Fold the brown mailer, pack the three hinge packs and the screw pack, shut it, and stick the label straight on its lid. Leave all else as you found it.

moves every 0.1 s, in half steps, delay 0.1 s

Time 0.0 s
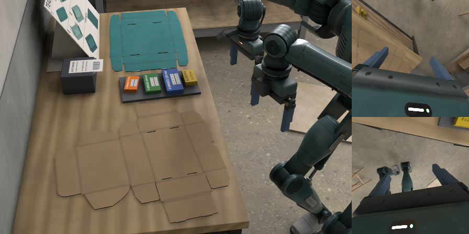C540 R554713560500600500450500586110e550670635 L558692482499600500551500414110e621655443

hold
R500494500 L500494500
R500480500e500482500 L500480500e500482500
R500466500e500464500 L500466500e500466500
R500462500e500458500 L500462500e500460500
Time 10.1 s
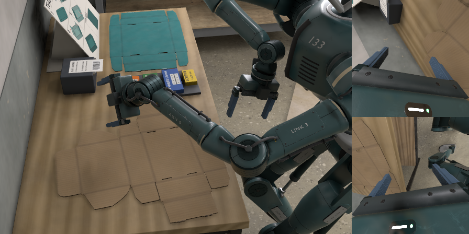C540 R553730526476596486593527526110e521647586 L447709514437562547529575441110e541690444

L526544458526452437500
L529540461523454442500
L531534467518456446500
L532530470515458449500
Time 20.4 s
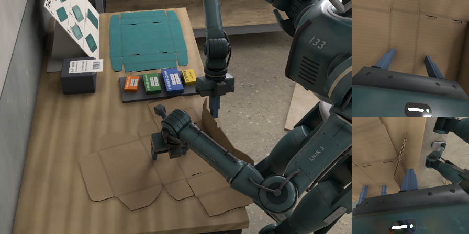C540 R531737535498596473592512537000e528645613 L492742499488590543596501527078e558709431

R475528571492500520500e558580607
R448520559496500514500e553556577
R431514540498500507510e528520535
R422508507500500500507e494498494
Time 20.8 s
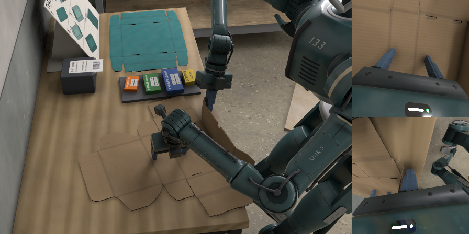C540 R524742548485593468589527536000e538660634 L492742499488590543596501527078e558709431

R427502482503500495518
R454500469506500487500
R477496470508500485523
R495496472505500484500
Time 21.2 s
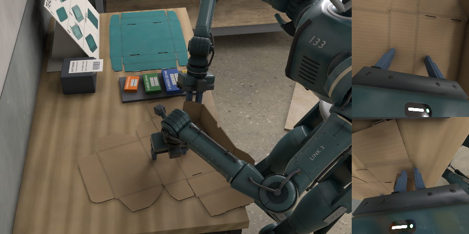C540 R512743545492595471591519537025e534659629 L492742499488590543596501527079e558709431

R505496477505500484518 L505518503
R517494482507500483500
R520492479507500483511
R530492465504502488500
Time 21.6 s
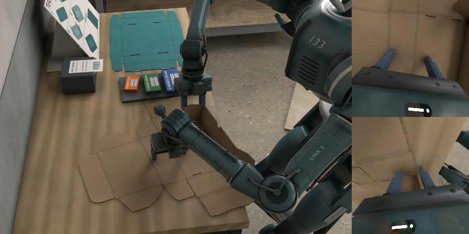C540 R514741541504597476593505537051e530659622 L492742499488590543596501527079e558709431

R538494450504500492485
R534494451501500496500
R525498462499500498472e486490465
R514500479e492490477
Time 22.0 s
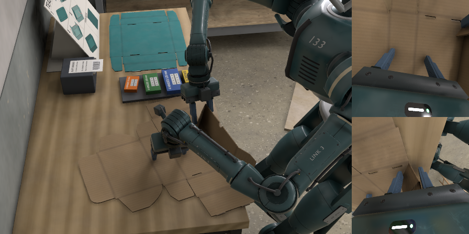C540 R521740531509597478593500537037e525658614 L492742499488590543596501527079e558709431

R504500488500500500477e496498487
R498500494
R497502497500500500493
R499502498499500498495
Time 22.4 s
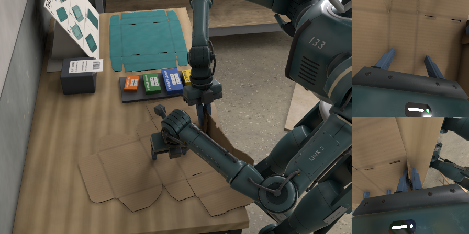C540 R522740529509597478593500537009e524657611 L492742499488590543596501526079e558709431

hold
hold
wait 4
L503492501
L504464494500498494495
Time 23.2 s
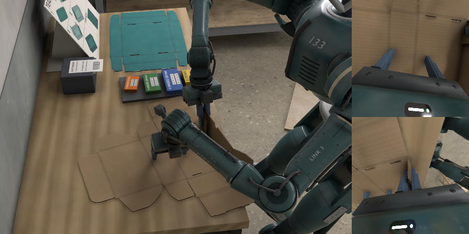C540 R522740529509597478593500537008e524657610 L493742499488590543597500526079e558709431

L503440470511490482500
L504434442520482466490
L503438425525478456500
R500498500 L504442423526478451494
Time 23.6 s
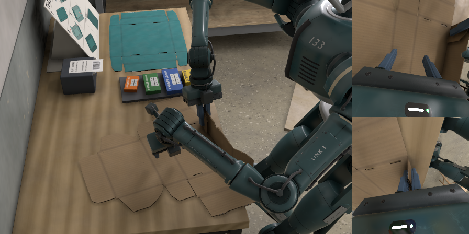C540 R522740529509597478593500537008e524657610 L494730491500586551592480534069e557705429

R507486496496504495500 L505446420526478451500
R514472491495510491500 L503444421528478451494e495464478
R521460487493514485500 L503444421527478449500e494446470
R525454486491516484500 L502444422528478451494e494442470
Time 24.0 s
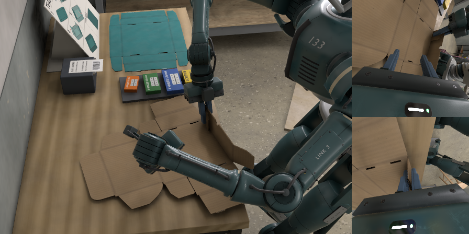C540 R524737528512596476594497534008e525656611 L494720476517573567575446539057e556699424

R527450485490518482500 L502452423528476451500e494448477
R528448482490520482500 L505464431527476449496e491458486
R526448483490520482500 L505496446527478449500e494478500
R525452486490518482500 L507526458527478453500
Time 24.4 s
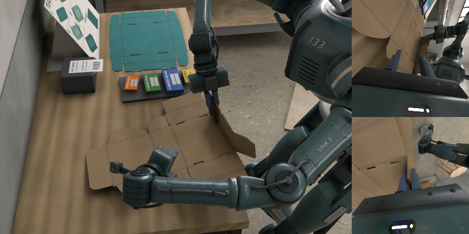C540 R530725524520592466597486520008e526654615 L495709458528544585537413533047e555688419

R521458487491514486500 L508540472522480459500
R517468488494510489500 L506538481517484467500
R511482494496506493500 L504522492509492482500
L501508497503498495497
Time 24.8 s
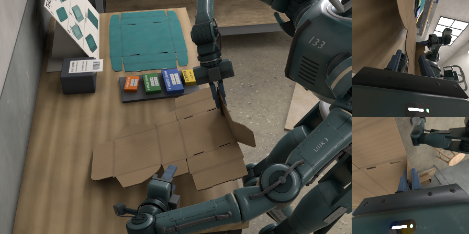C540 R534716522525588460597477511008e528652618 L497716452525523594507403522047e554691422

R500500500
hold
hold
hold
L502506518500496500496
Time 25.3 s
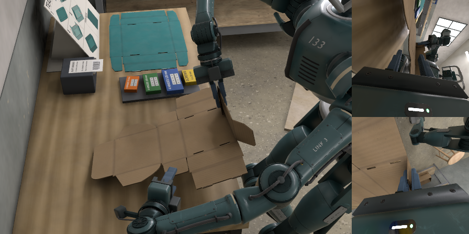C540 R534716522526588459597477511008e528652618 L497717452525522594507403521044e554692422

L506512538500492500492
L504514551e525520479
L495514561502498499497
L491514568
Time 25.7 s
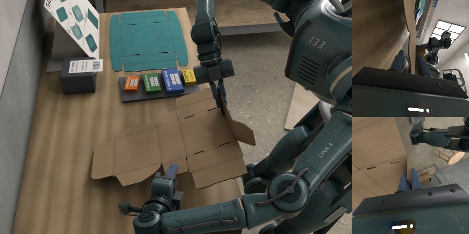C540 R535716522526588459597477511008e528653618 L497719459522523595506403522036e559695419

L493514568501500502493
R500500500 L492512559498500507500
R497502499 L492508551498502513490
R496506499501500502500 L489502531499504523500
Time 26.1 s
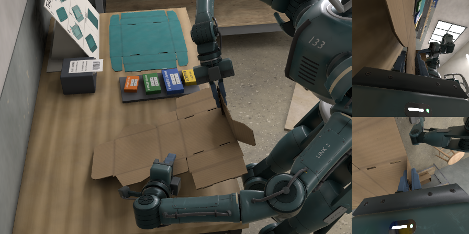C540 R534716522526588459597477511008e528653618 L495722473522523595508403522026e558699422

R493510498503500503500 L489498512500506532492
R487516498504500505500 L485498501501506535500
R480522498504500507500 L481502500501506535494
R478526497505500509500 L480506502501506535494
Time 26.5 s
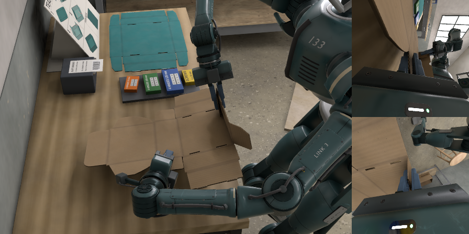C540 R533719522524589460597479510008e528653617 L493722477520527594529406521012e557699423

R478526497505500509500 L482506502502504537495
R478524497505500509500 L485510501500504538500
R480522498504500507500 L487512500500504538500
R482520496504500507500 L487512500500504538500
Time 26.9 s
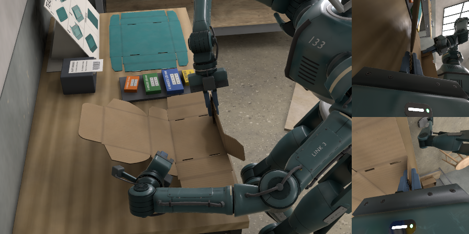C540 R528724521518592464598485510008e526653613 L489723477516530594553417518006e555699425

R482520496504502507500 L489512499500502538500
R482520496504502507500 L489510499498502539500e507502489
R482520497503500508500 L489512499499504536500e508500493
R482520497503500508500 L492512501499504536500
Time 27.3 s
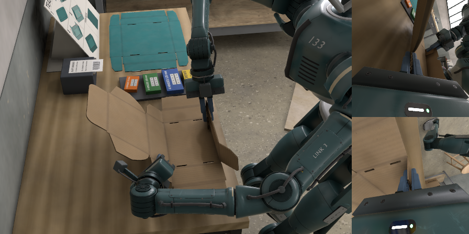C540 R524729520513594468599489509008e524654609 L486725477509533594573434516005e556700425

R482520497504500505500e494496483 L492514501500502538500
R482518496504500507500e494496483 L493514498500502538490
R482516496504500507500e495500485 L495514497499502536500
R484520497504500505500e494504483 L496516499497502537500
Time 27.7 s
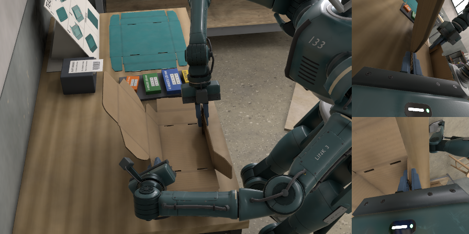C540 R520734519508595471599494508008e523654606 L484727477502534594589456514003e558702424

R482518497504500505500 L494516500498502539500
R482518497504500507500 L494518500499502536500
R482520497505500509500 L493518498499500534500
R484518497 L494518500499500530500
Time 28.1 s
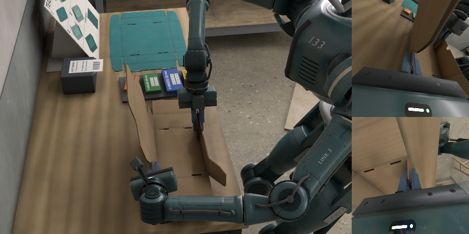C540 R517738519505596474600498508008e522655602 L483731476494533594597481513003e562705423

R487514498502500506500 L494516500500500525500
R491510499
hold
L499500503501500502500
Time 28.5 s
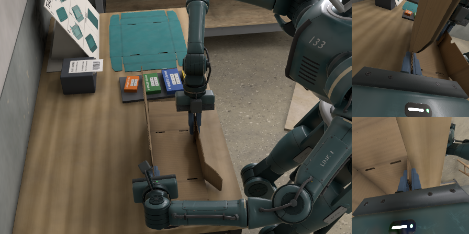C540 R514740518501597475600501508008e521655600 L482734476489532594599498513003e563708423

hold
hold
R496508499502500499505 L499504503
R494504500502498499517 L500506500
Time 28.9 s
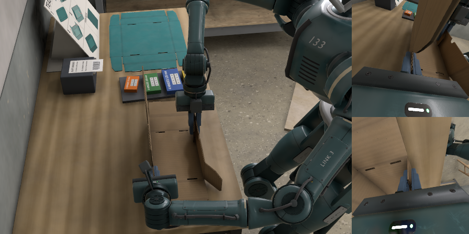C540 R514740518501597475600501508008e521655600 L482734476488532594599499513003e563708423

R492496501501494497500 L500508500
R492478503497494497510 L500506500
R488450508489496497500
R483430518480498498500 L500504500
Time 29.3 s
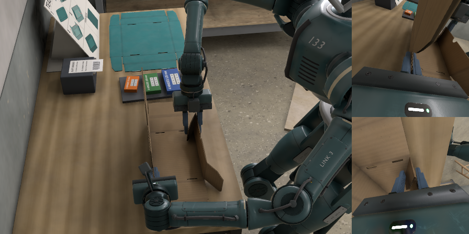C540 R513738518504597475599499511029e521655601 L482735476488532594599499513003e563708423

R469436533473500496500
R455456549467500496494
R443484565465500495500
R436504574463500495490
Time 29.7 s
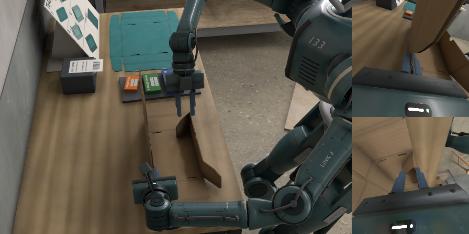C540 R506726525506590457599500512028e527657618 L482735476487532594599499514003e564708423

R435514578461500496500
R434516574461500496496
R426520562465500495500
R418526544467500496500
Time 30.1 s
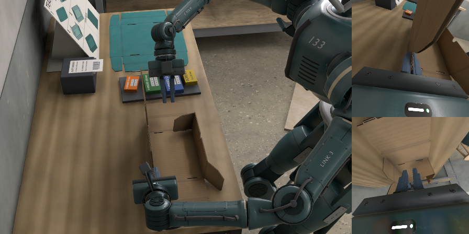C540 R492727541508574433599500512014e537670633 L482735476488532594599499513003e564708423

R412532521472500497500
R411536500477500499500
R434532467481500500500
R465526440485500499508e469532432
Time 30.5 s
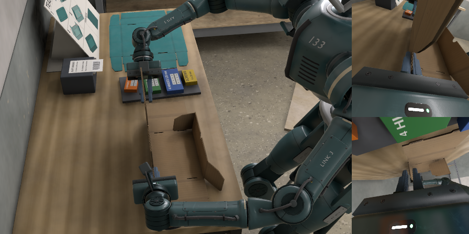C540 R473733546510557419599499512014e533683624 L482735476488532594599499513003e564708423

R506516441487500500500e491518473
R537510458489500499519
R548504474489502499500
R546502474489500499520
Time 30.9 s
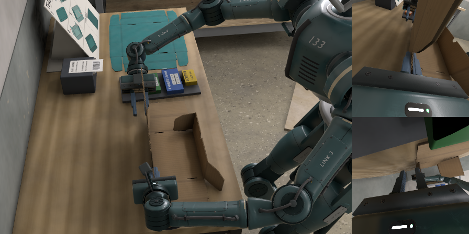C540 R473737536511548413599499512030e530688618 L482735476488532594599499513003e563708423

R537500460487500498500
R528502444482500497497
R515502436482500497500
R502500436485500499477
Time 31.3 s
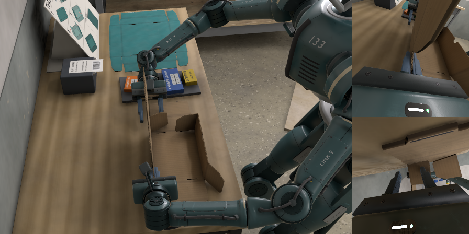C540 R481737528511538408599499512049e533693620 L482735476489532594599499512003e563708424

R496500455489500499500
R494502477496500499478
R493500492
R495500497500500500491
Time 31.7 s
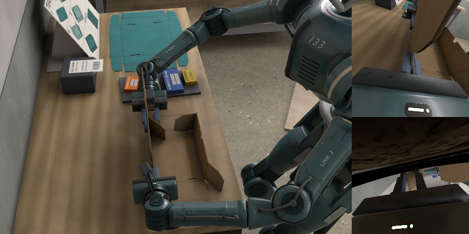C540 R481737519511531406599499512018e532697614 L482735476489532594599499513003e563708423

R496500499500500500494
R496500499500500500495
hold
R497500499501500502505
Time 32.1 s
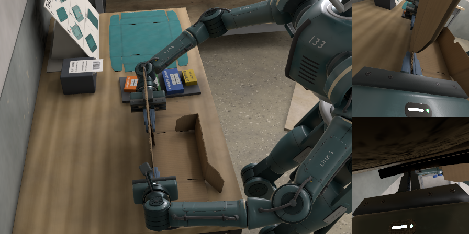C540 R480737518512531406599499512005e531697613 L482735476489532594599499512003e563708423

R500500500
R501500502500502500516
R502500506
R503502508500500500517
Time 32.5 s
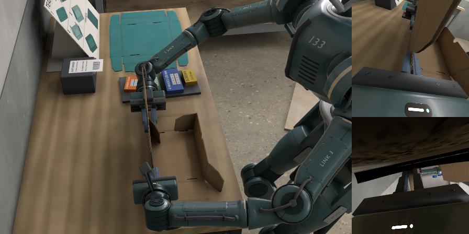C540 R480737518512531406599499512019e531697613 L482735476488532594599499513003e563708423

R503500522504500501500
R502500539507498502503
R503492560511494513500
R507482573511486526491e514464550
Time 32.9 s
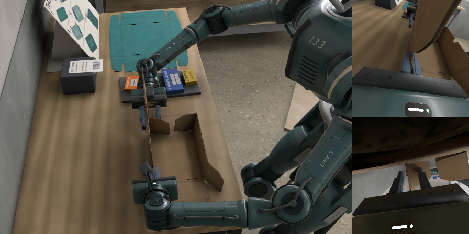C540 R480737523511533406599500512035e533695617 L482735476488532594599499513003e563708423

R512472580509478539500
R513468578507470548492
R509474573507468553500
R505486572507468553493
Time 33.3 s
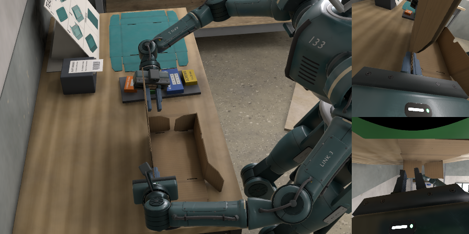C540 R482732538513542410595521524022e537688628 L482735476489532594599499513003e563708423

R498500572507468553500
R492508572507468553496
R490514571507468553500
R489514569507470553495
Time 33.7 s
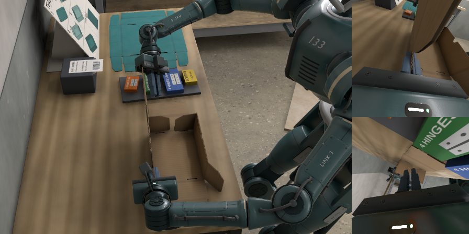C540 R482731555514553417567557548004e541686634 L482735476489532594599499513003e563708423

R490514560506474544500
R490510545505478534500
R494506525502488520500
R497502509501496508500
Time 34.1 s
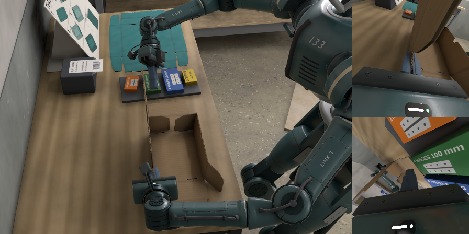C540 R480733568511561421534572560000e544685637 L482735476488532594599499513003e563708423

hold
hold
hold
hold
R499502498 L500476500
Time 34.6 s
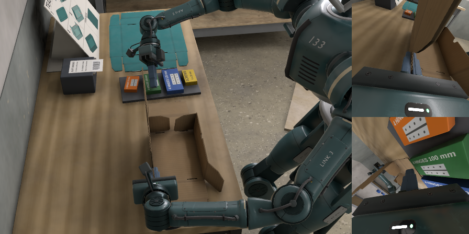C540 R480733569510561422531573561000e544685637 L482735476488532594599499513003e563708423

L500444500
R501502496 L500414500
R501502496 L500404500
R501504496502498499500 L498398501e494462477
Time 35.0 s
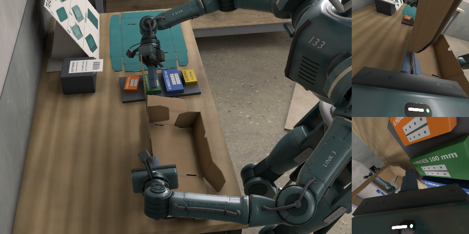C540 R480734568510561422531573561000e544686637 L482722476488533594599499513003e564705420

R499504492e494494496 L498404501
R501502472e494496494 L499428498
R505500452e491500490 L500458500
R510500440e490502489 L500494500
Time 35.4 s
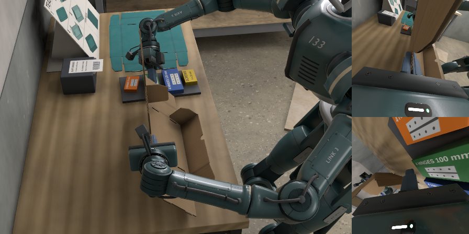C540 R480734564511562422530573562000e543685636 L482704476488532594599499513003e563698416

R512498439 L500522500
R515496457 L500556500502500499500
R517492474500500500510 L500580500
R515490482498500501507 L502592499
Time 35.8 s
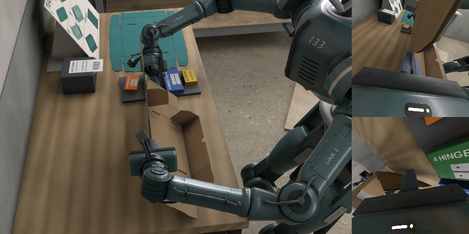C540 R483734554511562422530572562000e541686634 L482711476488531594599498513003e563700417

R517490480498500501510 L503592503
R522488482 L501582502
R529484484503500501517 L500568500
R538480481504496505500 L500550500
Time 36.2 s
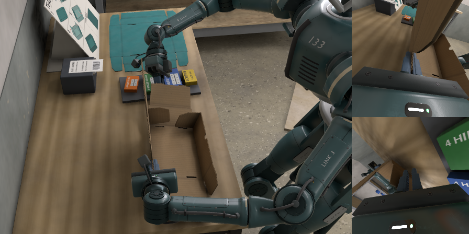C540 R487731550510562422530573562014e542685635 L482729476489530595599498512003e564706422

R541476476505492509518 L500534500496498501500
R535476472506484517500 L498518501
R527480466508478525519 L497508499496496501500
R512486460507476527500
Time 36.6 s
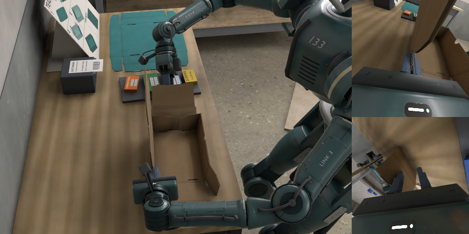C540 R495727545510566426518572567040e544682638 L483735476490531594599498511003e563708424

R502492455506476525510
R502500449505478522500e468494468
R507504443502484514500
R509508444503492508500
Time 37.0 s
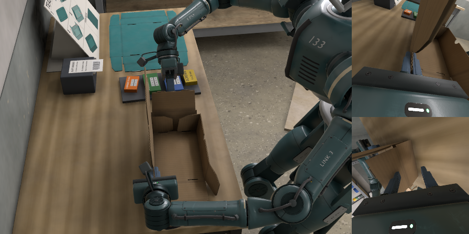C540 R497725535509571430494571570055e539681633 L483735476489532594599498512003e563708424

R510512448508498504500
R508514455516500503500
R505514463523500507497
R502512474529500511500
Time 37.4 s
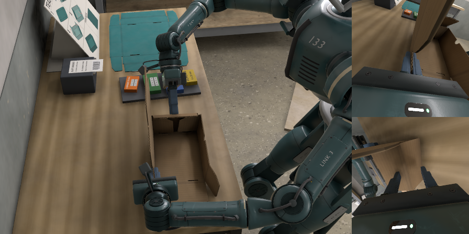C540 R498727525508576436490564576054e533680626 L483735476489532594599498512003e563708424

R501512485533502512497
R498514494534504514500
R497518499535504518497
R497522499534504520500
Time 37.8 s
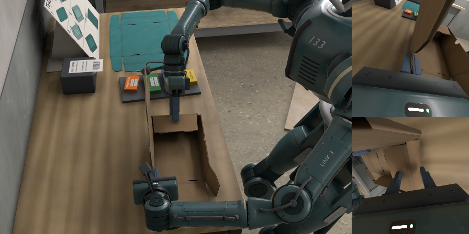C540 R499728522498589455485545588047e527674618 L483735476489532594599498512003e563708423

R498526501533504523497
R501530502530506526500
R499526504525508530500e486480465
R499518504521508533500
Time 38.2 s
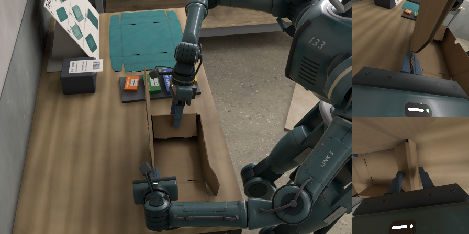C540 R499733522480595475482522596044e523669610 L483735476489532594599498512003e563708423

R499514504518508534497
R499514504515508533500
R499514504513506534500
R501514504510506537500
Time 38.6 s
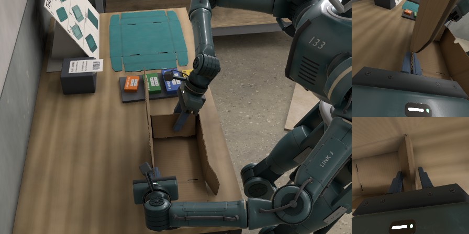C540 R499736522455589487485506599041e521667603 L482735476489532594599498512003e563708423

R501512504506506538497
R501510504502504537500
R499510503499500534500
R492508503499500528500
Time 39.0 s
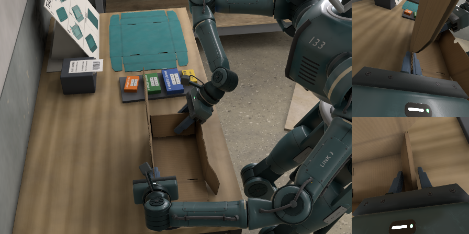C540 R499738523432573491487500599039e520670597 L482735476489532594599498512003e563708423

R485506501498500520500
R479504501
R478506503501500502490
R484508508503502501500
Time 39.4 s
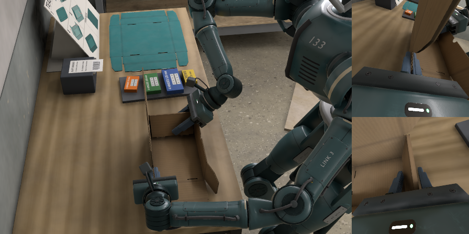C540 R497738522425565489486501599039e519672595 L482735476488532594599499513003e564709423

R489508512503502501478
R494508519
R494508521503500501490
R493506517504500501492
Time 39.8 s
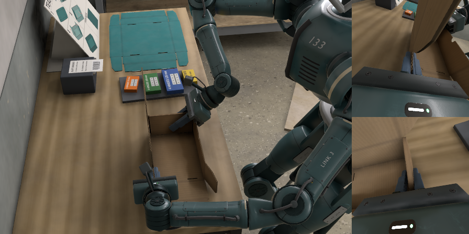C540 R495738524424565489487501599015e520672597 L482735476488532594599498513003e564709423

R490504516504500501493
R489500512503500501495
R490498509503502501495
R494498506504504501495
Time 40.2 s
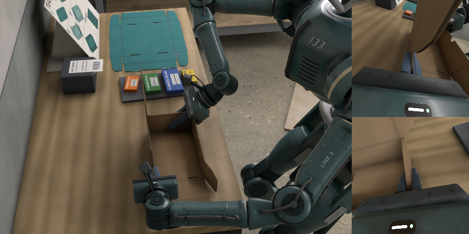C540 R494738525425565488486501599009e520671599 L482735477488532594599498513003e564709423

hold
R496500506503504501500 L501504496
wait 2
R496504506503504491504
R494506506504504482500
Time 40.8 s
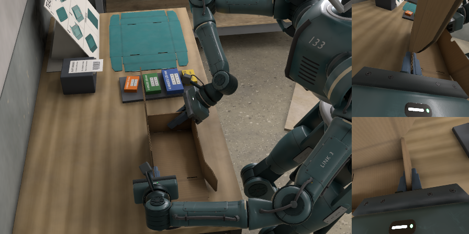C540 R494738525425565488486501599009e520671599 L482735477488531594599498513003e564709424

R494510506507504470500
R494514506509504463504
R494516506510506461500
R496518506509506463500
